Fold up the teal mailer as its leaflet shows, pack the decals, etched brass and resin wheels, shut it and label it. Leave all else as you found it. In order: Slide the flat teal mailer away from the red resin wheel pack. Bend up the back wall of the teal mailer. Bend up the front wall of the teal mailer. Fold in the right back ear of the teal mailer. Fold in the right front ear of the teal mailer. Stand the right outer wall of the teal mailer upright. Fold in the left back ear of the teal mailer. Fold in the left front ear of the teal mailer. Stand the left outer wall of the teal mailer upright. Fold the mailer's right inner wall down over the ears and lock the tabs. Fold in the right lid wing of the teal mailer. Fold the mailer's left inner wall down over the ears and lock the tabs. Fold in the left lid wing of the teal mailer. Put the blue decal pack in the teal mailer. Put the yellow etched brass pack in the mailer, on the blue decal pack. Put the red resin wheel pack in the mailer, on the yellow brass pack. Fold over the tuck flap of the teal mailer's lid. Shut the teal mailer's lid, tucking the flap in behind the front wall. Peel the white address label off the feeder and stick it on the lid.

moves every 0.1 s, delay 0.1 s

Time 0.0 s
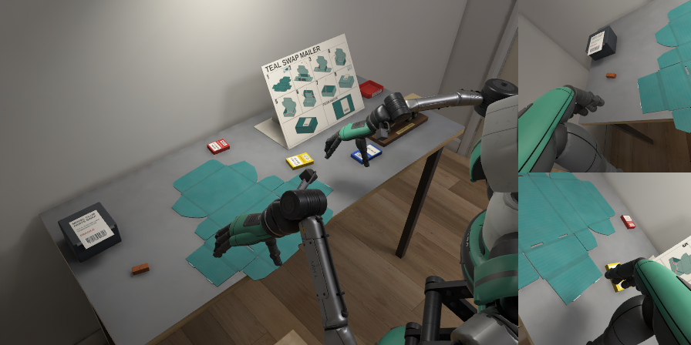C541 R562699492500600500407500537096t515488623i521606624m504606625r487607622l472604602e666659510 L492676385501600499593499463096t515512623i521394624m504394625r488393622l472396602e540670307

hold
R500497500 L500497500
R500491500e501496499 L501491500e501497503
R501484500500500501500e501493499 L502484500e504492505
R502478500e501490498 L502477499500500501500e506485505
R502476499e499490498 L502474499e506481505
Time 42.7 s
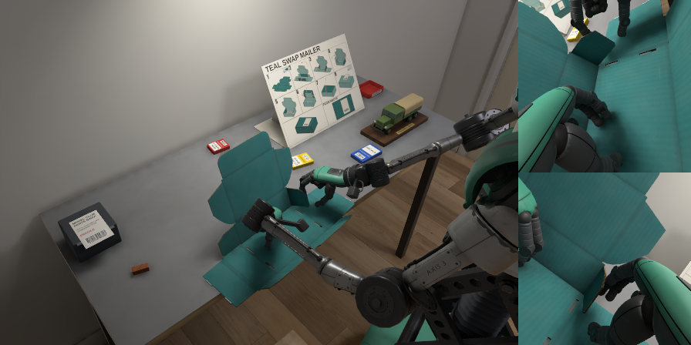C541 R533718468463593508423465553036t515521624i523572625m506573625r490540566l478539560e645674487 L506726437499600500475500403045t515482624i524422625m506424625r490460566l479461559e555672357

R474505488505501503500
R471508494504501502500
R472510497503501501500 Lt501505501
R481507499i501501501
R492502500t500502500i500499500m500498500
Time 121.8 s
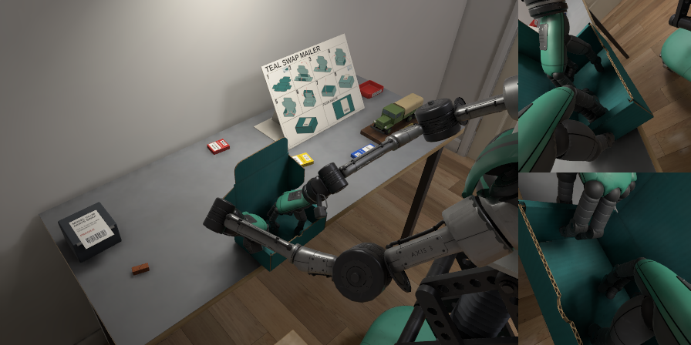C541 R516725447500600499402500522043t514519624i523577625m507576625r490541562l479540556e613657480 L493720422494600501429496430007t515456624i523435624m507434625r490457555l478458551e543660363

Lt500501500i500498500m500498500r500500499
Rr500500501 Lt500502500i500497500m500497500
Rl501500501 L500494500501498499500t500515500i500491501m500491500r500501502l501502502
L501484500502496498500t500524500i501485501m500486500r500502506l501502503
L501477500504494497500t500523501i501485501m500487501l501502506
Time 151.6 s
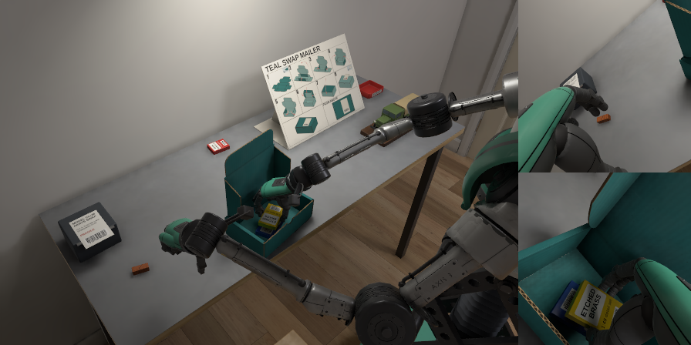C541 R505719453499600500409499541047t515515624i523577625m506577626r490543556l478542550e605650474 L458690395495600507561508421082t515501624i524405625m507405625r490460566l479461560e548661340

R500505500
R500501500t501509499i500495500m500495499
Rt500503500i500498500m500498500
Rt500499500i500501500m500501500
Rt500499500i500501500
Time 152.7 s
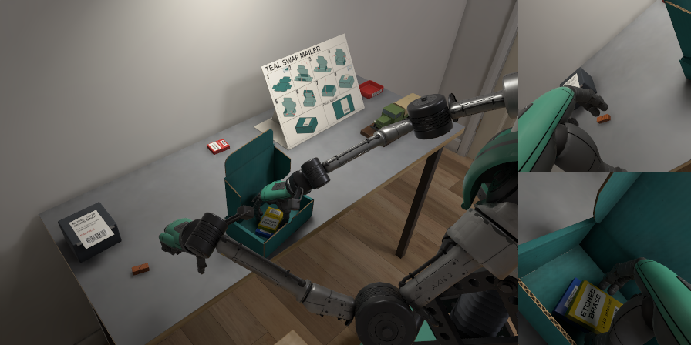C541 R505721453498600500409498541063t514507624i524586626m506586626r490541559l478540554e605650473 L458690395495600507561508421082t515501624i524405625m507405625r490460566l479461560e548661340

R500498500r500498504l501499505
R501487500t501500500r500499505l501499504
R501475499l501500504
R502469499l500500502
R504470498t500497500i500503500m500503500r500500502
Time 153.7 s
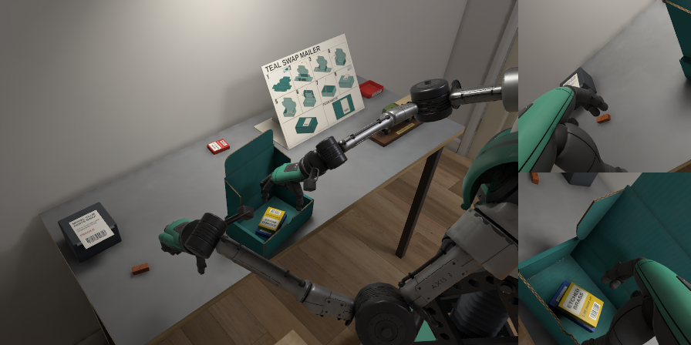C541 R516701449496600502408496539081t515499624i524595626m506595626r490540566l478539559e610645489 L458690395495600507561508421082t515501624i524405625m507405625r490460566l479461560e548661340

R541487490500498501500
R527492493
hold
R501501499
hold
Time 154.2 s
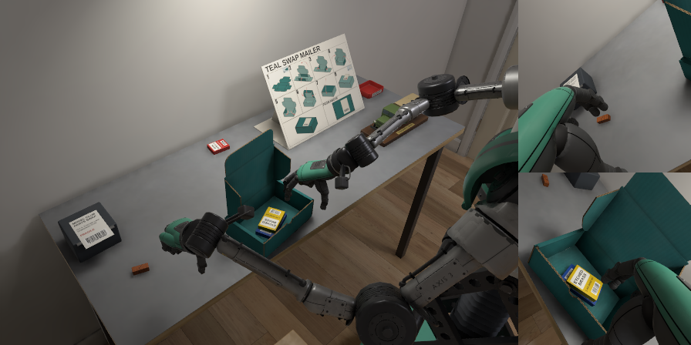C541 R527697447495600502407495537081t515499624i524595626m506595626r490540566l478539559e616646494 L458690395495600507561509421082t515501624i524405625m507405625r490460566l479461560e548661340

R500500500500500500500
hold
R509500509500502500500
R523500524498507500500e521499521
R534499536497511501500e533499530
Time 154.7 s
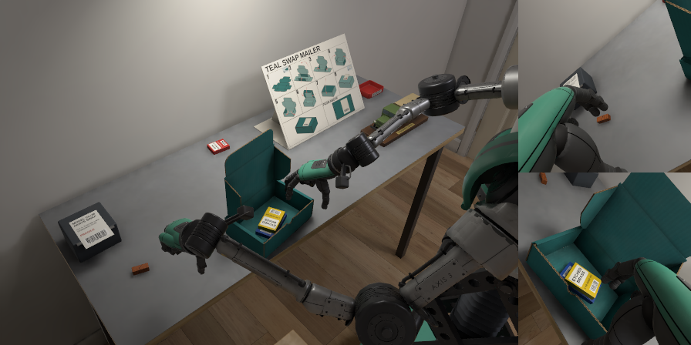C541 R531697451495600501409495541081t515499624i524595626m506595626r490540566l478539559e620646498 L458690395495600507561509421082t515501624i524405625m507405625r490460566l479461560e548661340

R539498540497512501500e539500530
R540499540497512501500e541500528
R539499539496512500500e543497526
R538499539496512500500e544495524
R538498540497512500500e545493521
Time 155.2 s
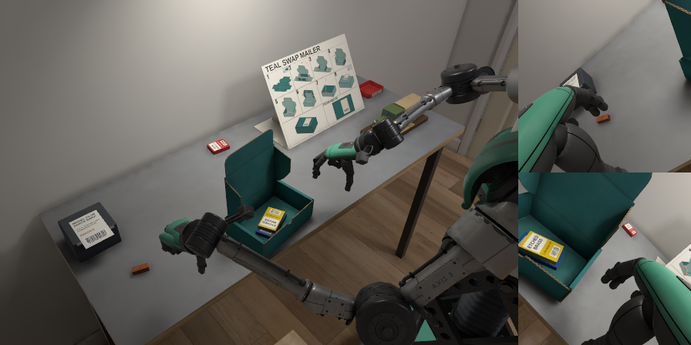C541 R553697472492600496421497562081t515499624i524595626m506595626r490540566l478539559e641645512 L458690395495600507561509421082t515501624i524405625m507405625r490460566l479461560e548661340

R539500540497511500500e547491518
R539499540497511500500e548488515
R539498540497512501500e548485512
R539499539497512501500
R538498539497512500500
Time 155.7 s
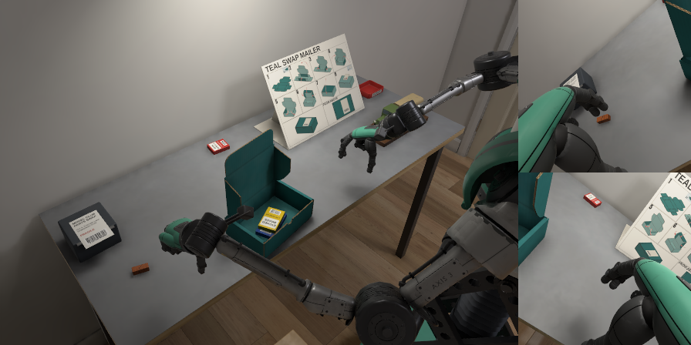C541 R572696490489599492434499575081t515499624i524595626m506595626r490540566l478539559e667639519 L458690395495600507561508421082t515501624i524405625m507405625r490460566l479461560e548661340

R538499539496511500500
R538499539496511500500
R539499540497512500500
R530498531498510500500
R516499516
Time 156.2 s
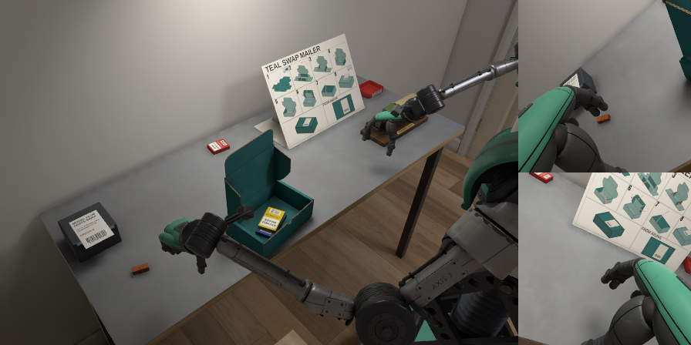C541 R592695510487598489451504587081t515499624i524595626m506595626r490540566l478539559e689627518 L458690395495600507561509421082t515501624i524405625m507405625r490460566l479461560e548661340

hold
R499500499500500500500
hold
hold
B502500503
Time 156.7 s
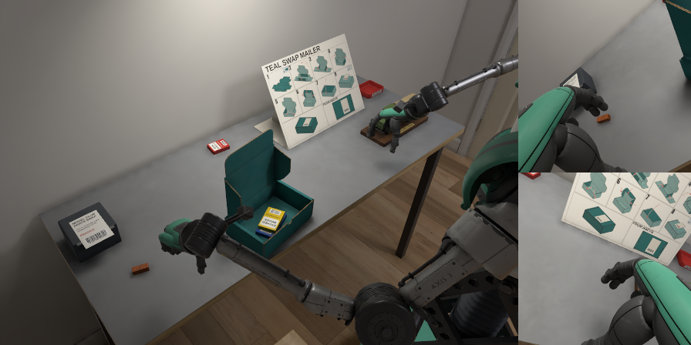C541 R592695510487598489452504587081t515499624i524595626m506595626r490540566l478539559e690627517 L458690395495600507561508421082t515501624i524405625m507405625r490460566l479461560e548661340

B508499512
B516497525
B524496538
B531495549
B537495557
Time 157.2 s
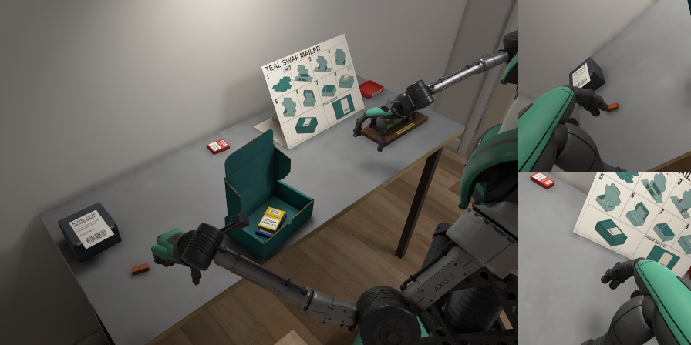C541 R575695511488598487443503582081t515499624i524595626m506595626r490540566l478539559e672627529 L453690384494600506569509428082t515501624i524405625m507405625r490460566l479461560e548661337

B540495561
R499500500 B540495562
B538495560
B535495556
B530496547
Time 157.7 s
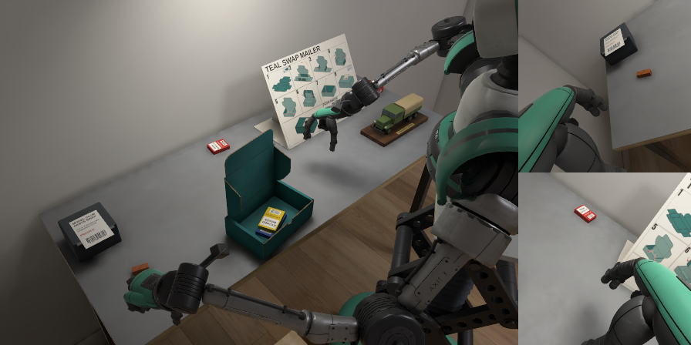C541 R537696509491598485427504568081t515499624i524595626m506595626r490540566l478539559e628627547 L445690358493600505582508444082t515501624i524405625m507405625r490460566l479461560e549661333

B523497537
B515498524
hold
hold
hold
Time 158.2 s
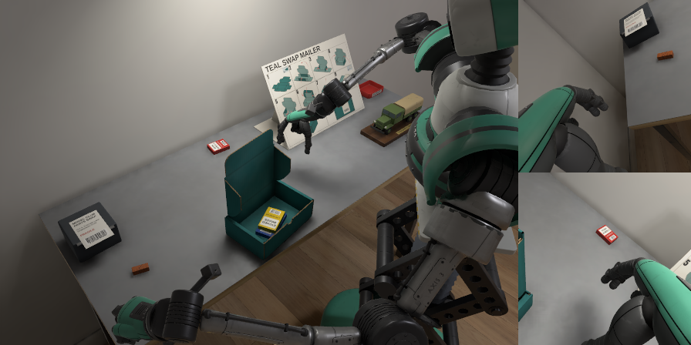C541 R524696506492598484422504562081t515499624i524595626m506595626r490540566l478539559e612627550 L444690349493600505586508450082t515501624i524405625m507405625r490460566l479461560e549661331

hold
hold
hold
hold
hold
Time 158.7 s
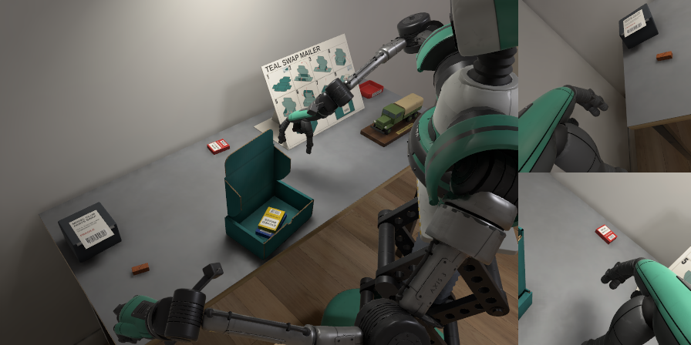C541 R524696506492598484422504562081t515499624i524595626m506595626r490540566l478539559e613627550 L444690349493600505586508450082t515501624i524405625m507405625r490460566l479461560e549661332

hold
R483503512500503502500
R464507525499505505500
R455510531499506506500
R455510531499506506500
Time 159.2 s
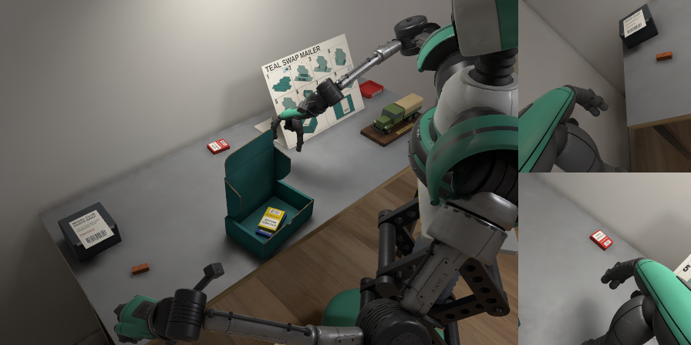C541 R511699515485598484426500567081t515499624i524595626m506595626r490540566l478539559e608630549 L445690349493600505586508450082t515501624i524405625m507405625r490460566l479461560e549661331

R455509530499507506500
R455508529499507506500
R454508526500507504500e471513490
R452508524500508503500e465512487
R449508521499509501500
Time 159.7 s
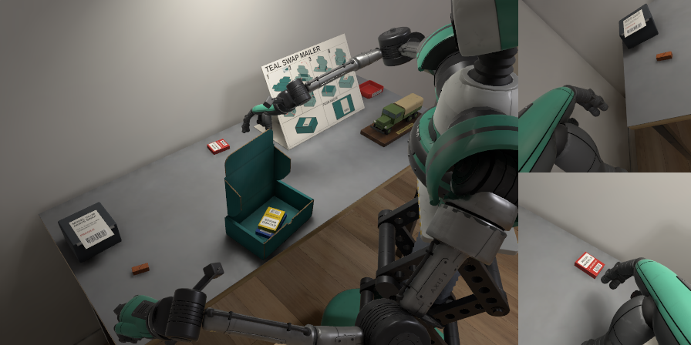C541 R489703528477596485434496575081t515499624i524595626m506595626r490540566l478539559e595637545 L445690349493600505586508450082t515501624i524405625m507405625r490460566l479461560e549661331

R448509519499509500500
R448508517499509500500
R452508516500509500500
R469505510500506500500
R488501504
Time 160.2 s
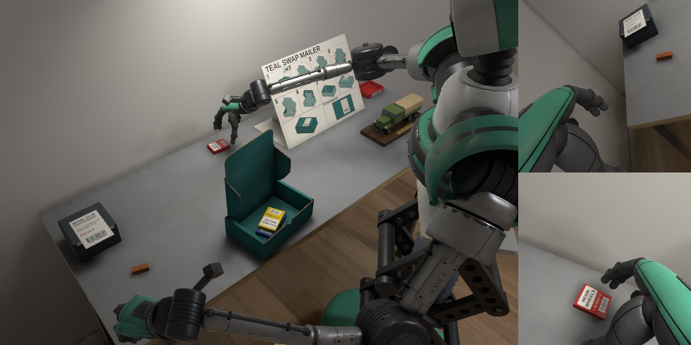C541 R465707537476596486445499584081t515499624i524595626m506595626r490540566l478539559e574642532 L444690349493600504586508450082t515501624i524405625m507405625r490460566l479461560e549661331

hold
hold
R496511507t500503500i500499500m500498500
R492523513t500505500i500497500m500496500
R491528514t500505500
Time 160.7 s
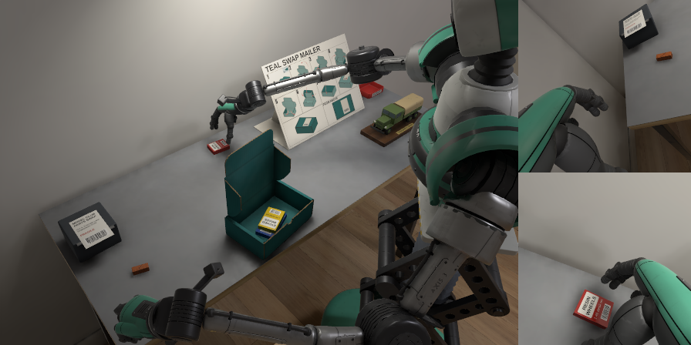C541 R464711540476596486446498584077t515501624i524594626m506593626r490540566l478539559e572644529 L445690349493600505586509450082t515501624i524405625m507405625r490460566l479461560e549661331

R492526512i500497500m500496500
R495523509t500502500i500501500m500499500
R498521506t500506500i500498500m500497499r500501499l501500499
R499520502t500501500i500501500m500500499r500501500l501500500
R500518500t500504500i500498500m500498500r500500499
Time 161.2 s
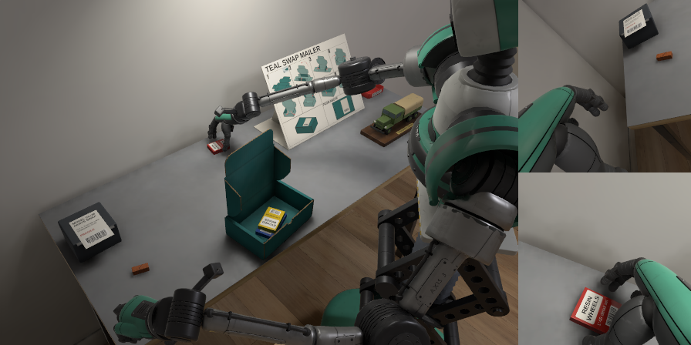C541 R461723544476596486445498584068t515507624i524591626m506589625r490540566l479539559e566648521 L445690349493600505586508450082t515501624i524405625m507405625r490460566l479461560e549661331

R500511500t500497500i500498500m500501500r500500501l500500501
Rm500500501
hold
Rt499497500m500502501
Rt499502500i500499500m500498501
R501500499t499508500i500493500m500492501
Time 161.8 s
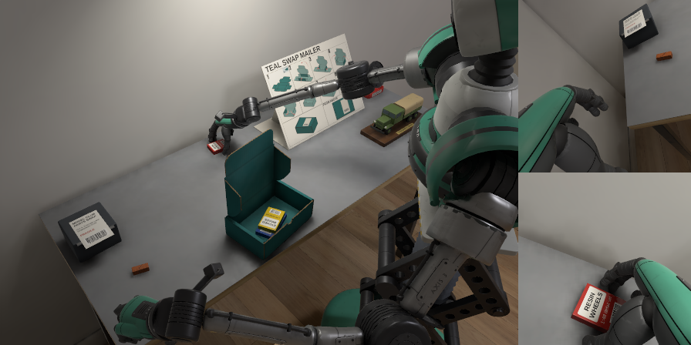C541 R461725544475596487446497584068t516505624i524589626m507588625r490540566l479539560e565649520 L445690349493600505586509450082t515501624i524405625m507405625r490460566l479461560e549661331

R501497499t499512500i500490500m500488501e500496504
R500497500t500511500i500489500m499488500
Rt500510500i500489500m499488500
Rt500501500m500499500
Rt500502499i500500499m500498499r500500499l500500499
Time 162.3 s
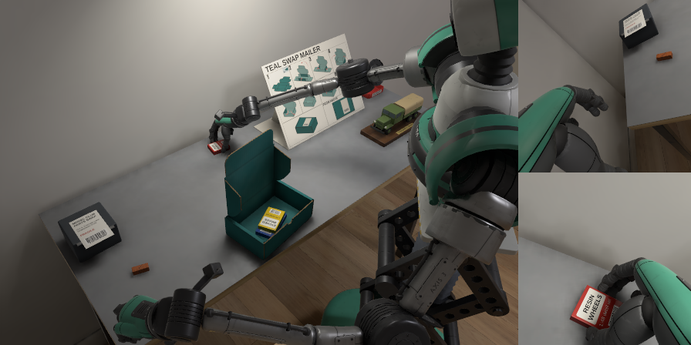C541 R461724544476596486446498584047t515515625i524576626m506576626r490540566l479539560e565648520 L445690349493600505586508450082t515501624i524405625m507405625r490460566l479461560e549661332

Rt501508499i500500499m500497498r500500497l500500498
Rt501512498i499499499m500495498l501500497
Ri499497500r500500497l501501497
Rt500512499i499494500m500493499r500500497
R500497500t500511499m500492499r500500497l501501498
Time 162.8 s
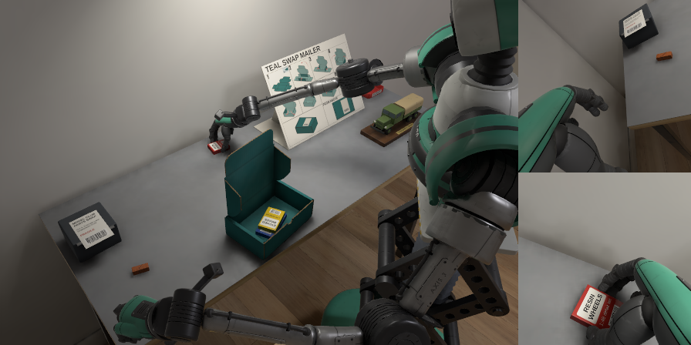C541 R461724544476596486446498584046t515517624i523578625m506577625r490540563l479540556e565648520 L445690349493600505586508450082t515501624i524405625m507405625r490460566l479461560e549661332

R501485499r500500497l500500498
R503473499i500495499r500500497l500500498
R510469496
R518473492500499499500r500501497l500501498
R530481486500498498500
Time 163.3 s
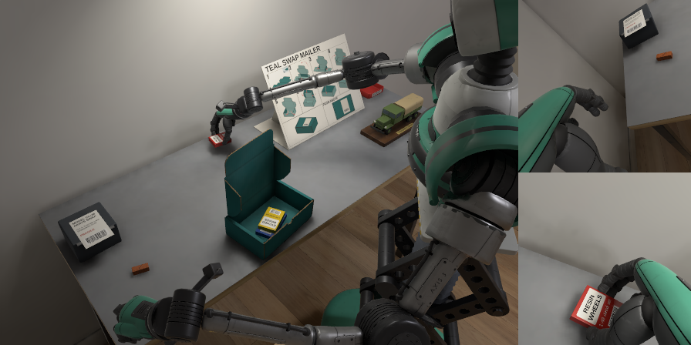C541 R465713542476596487445498584045t515516624i524576625m506576626r490540559l479540553e573644530 L445690349493600505586508450082t515501624i524405625m507405625r490460566l479461560e549661332

R541487481500497498500e535490530
R549492478500496498500r500501498l500501498
R551493477500495498500
R552494476500495497500
R552494476501496497500r499502499
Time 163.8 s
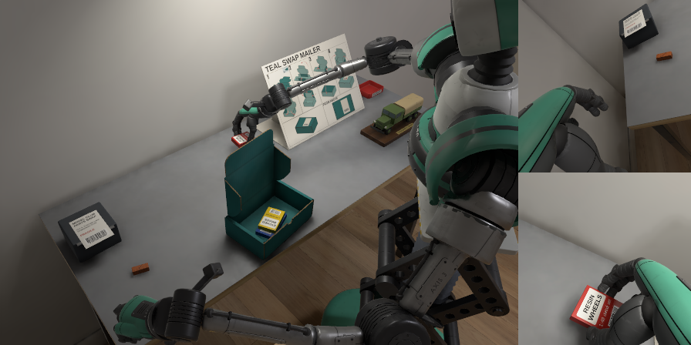C541 R489708531480597487440498580045t515516624i524576625m507576626r490542556l478542551e592639543 L445690349493600505586509450082t515501624i524405625m507405625r490460566l479461560e549661332

R551494474501496497500
R550495472500496496500e526486511
R547495468500497495500
R544494464501498494500
R542495460502499493500
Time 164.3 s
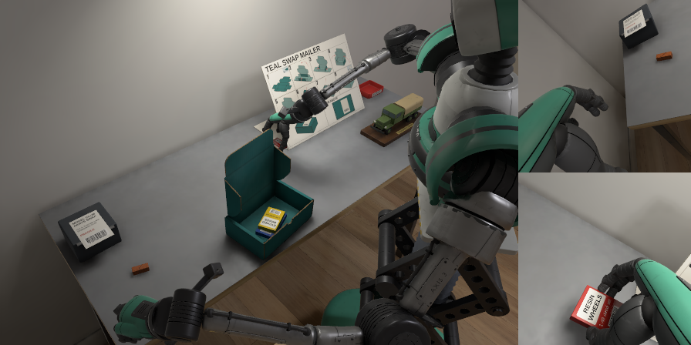C541 R514705516486598488436500577045t515516624i524576625m507576626r490543556l478542551e605634548 L445690349493600505586509450082t515501624i524405625m507405625r490460566l479461560e549661332

R540495458502500493500
R538495457502500493500
R537495456501499492500e488510495
R534496454501498493500e483514492
R529495452501497495500e478519488
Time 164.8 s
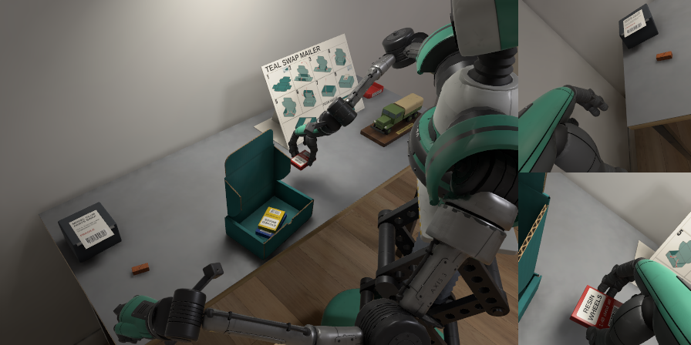C541 R535702491499600492435506576045t515516624i524576625m507576626r490543556l478542551e601638546 L445690349493600505586508450082t515501624i524405625m507405625r490460566l479461560e549661331

R522495448501495496500e472524482
R515496446501493497500e467527476
R508496444500491499500e465527471
R502496446499490501500e467524470
R493497452497489503500e472517473
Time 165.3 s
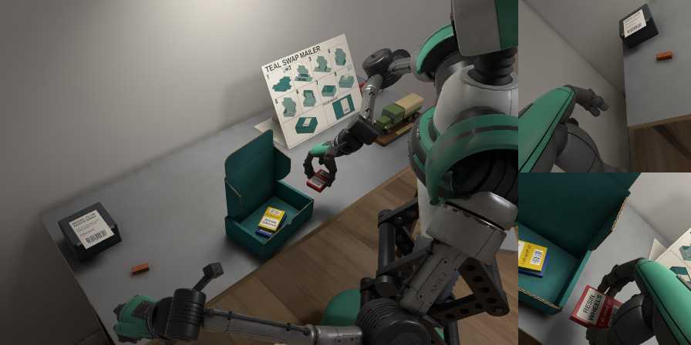C541 R539699464501600492425506566045t515516624i524576625m507576626r490543556l478542551e585651534 L445690349493600505586508450082t515501624i524405625m507405625r490460566l479461560e549661332

R485498460496488505500e479509480
R475500468494487507500
R467501474492486509500
R462502478491486510500
R463501481491486511500
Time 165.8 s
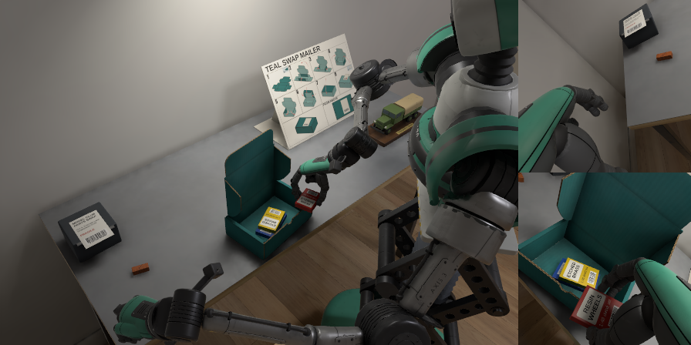C541 R524700448491598480411501546045t515516624i524576625m507576626r490543556l478542551e578653528 L445690349493600505586508450082t515501624i524405625m507405625r490460566l479461560e549661332

R476500488494491508500
hold
hold
hold
R500500501
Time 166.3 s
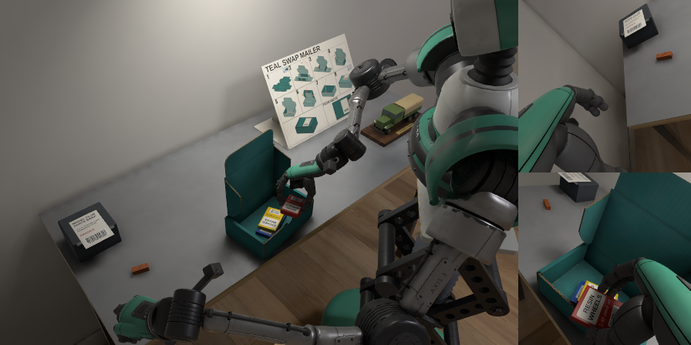C541 R519700446487596476409498541045t515516624i524576625m507576626r490543556l478542551e578653528 L445690349493600505586508450082t515501624i524405625m507405625r490460566l479461560e549661332

hold
R499500501
hold
hold
R500500500t499512498
hold
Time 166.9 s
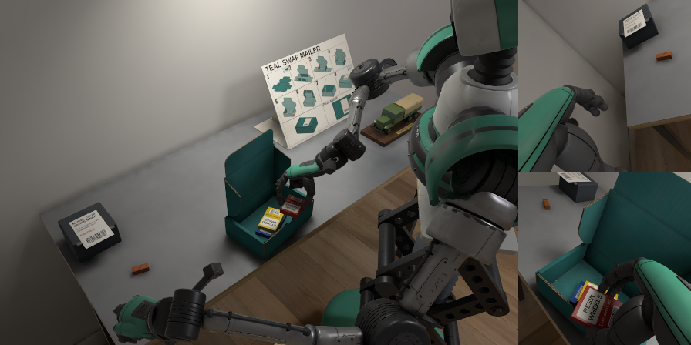C541 R519700446487596476409498541045t515516624i524576625m507576626r490543556l478542551e578653528 L445690349493600505586508450082t515501624i524405625m507405625r490460566l479461560e549661332

hold
R487504506e497495502
R474508512e496493503
R470512514500499500500
R476515511
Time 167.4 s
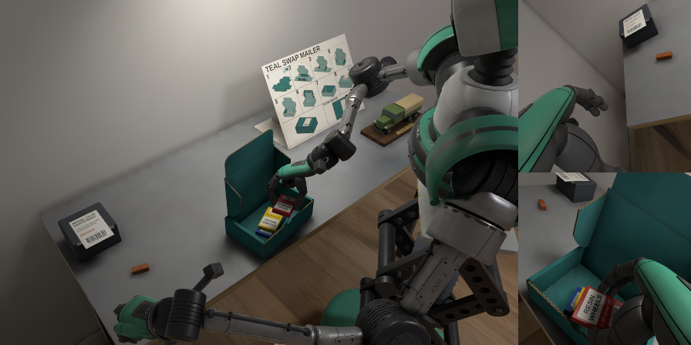C541 R511703450487596476409498541045t514516624i524576625m507576626r490543556l478542551e577651529 L445690349493600505586508450082t515501624i524405625m507405625r490460566l479461560e549661331

R484520508
R490524506
R495523504
R497519502t502512499
R499515501
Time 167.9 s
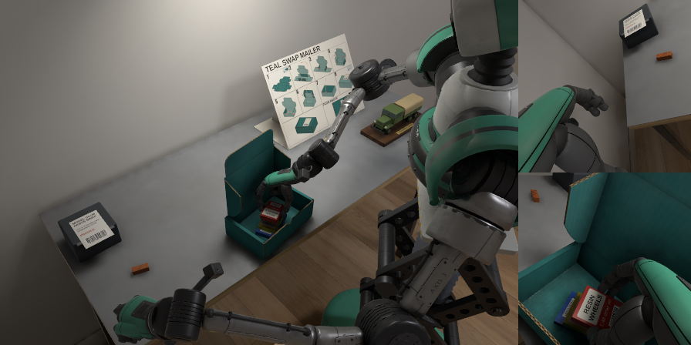C541 R506714453487596476409498540045t514516624i524576625m507576626r490543556l478542551e578654527 L445690349493600505586508450082t515501624i524405625m507405625r490460566l479461560e549661331

R500511500
R501506500
Rt500509499i500497500m500495499e498498500
Rt500503500i500499500m500498500
Rt500499500i500501500m500501500
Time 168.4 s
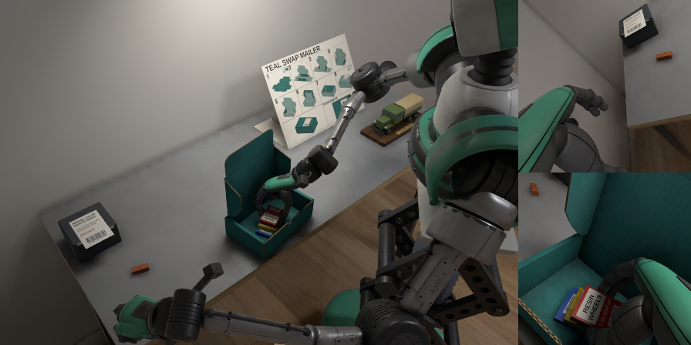C541 R506717453487596476409498540046t515516625i524577625m507576626r490543556l478542551e578654527 L445690349493600505586509450082t515501624i524405625m507405625r490460566l479461560e549661331

Rt500499500i500501500m500501500
Rt500498500i500502500m500502500
Rt500498500i500502500m500502500
Rt500494500i500505500m500507500r500499501l500499501
Ri500506500m500507500r500499502
Rt500496500r500498506l500499504
Rr500499504
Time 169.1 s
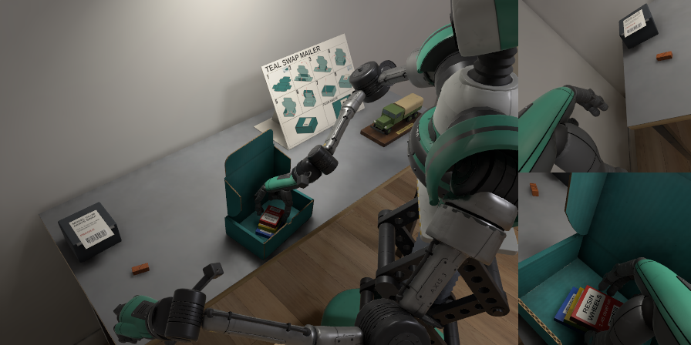C541 R506717453487596476409498541060t515509625i524583625m507584626r490542557l478541552e578654527 L445690349493600505586508450082t515501624i524405625m507405625r490460566l479461560e549661331

R500497500m500501499r500498507l501499506
R501486499
R502474499t500497500i500503500m500503500r500499505l501499504
R507469497502500499500t500492500i500509500m500508500r500500502
R515471495505499498500t500491500i500510500m500509500
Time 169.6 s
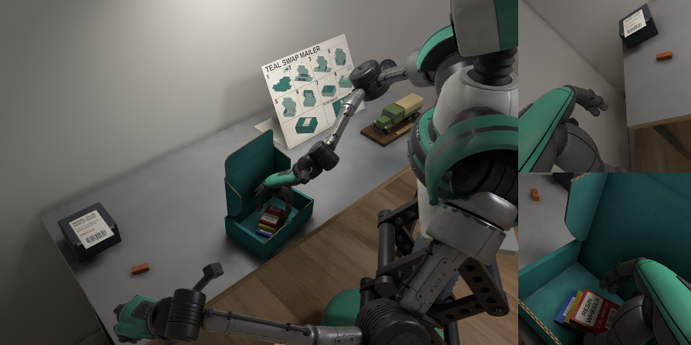C541 R507709453487596476409498540068t515505625i524588626m507588626r490540566l479539559e578652528 L445690349493600505586508450082t515501624i524405625m507405625r490460566l479461560e549661331

R526476491510499497500e489494496
R534479488513499497500e485497490
R541482486515499496500e483502483
R541485486516499495500e482505478
R528491491511499497500e487504483
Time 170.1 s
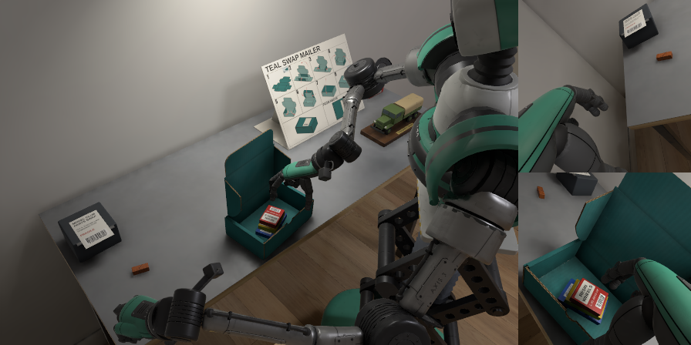C541 R522699448493600495408495538081t515499625i524595625m507595625r490540566l479539559e571652522 L445690349493600505586508450082t515501624i524405625m507405625r490460566l479461560e549661332

R512497496
R502500500501500499500
hold
hold
hold
